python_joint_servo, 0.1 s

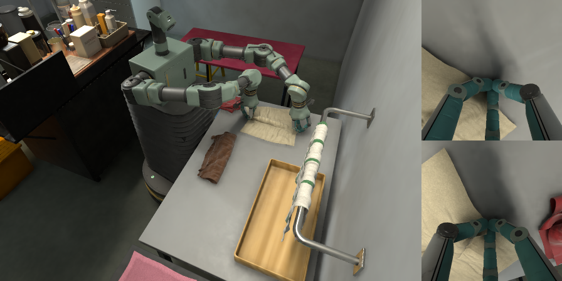R joints 100 -11 -103 81 -105 92 110, 427 154 796, 0 0 -100, -67 74 0, 1, tips 0 -14 145, 4 -1 147, -6 0 147. L joints 94 22 -101 57 -117 89 21, 690 211 794, 21 4 -98, 95 20 22, 0, tips 0 9 145, 7 -2 145, -7 -2 145. Torso joints 209. Base. Camera 935 -808 1769, -43 53 -73, 81 59 -4
right.servo_j([1.748, -0.191, -1.802, 1.409, -1.830, 1.599, 1.912])
right.gripper.move(0.001)
right.move_thumb(0.000, -0.014, 0.145)
right.move_index(0.004, -0.001, 0.147)
right.move_middle(-0.006, 0.000, 0.147)
left.servo_j([1.638, 0.388, -1.768, 0.987, -2.045, 1.557, 0.366])
left.gripper.move(0.000)
left.move_thumb(0.000, 0.009, 0.145)
left.move_index(0.007, -0.002, 0.145)
left.move_middle(-0.007, -0.002, 0.145)
torso.move(0.209)
base.move(0.000, 0.000, 0.000)

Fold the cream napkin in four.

right.servo_j([1.743, -0.195, -1.807, 1.393, -1.831, 1.597, 1.903])
right.gripper.move(0.000)
right.move_thumb(0.000, -0.012, 0.144)
right.move_index(-0.007, -0.004, 0.142)
right.move_middle(0.004, -0.002, 0.142)
left.servo_j([1.632, 0.390, -1.770, 0.994, -2.045, 1.556, 0.371])
left.move_thumb(0.000, 0.006, 0.144)
left.move_index(0.004, -0.006, 0.144)
left.move_middle(-0.004, -0.003, 0.144)
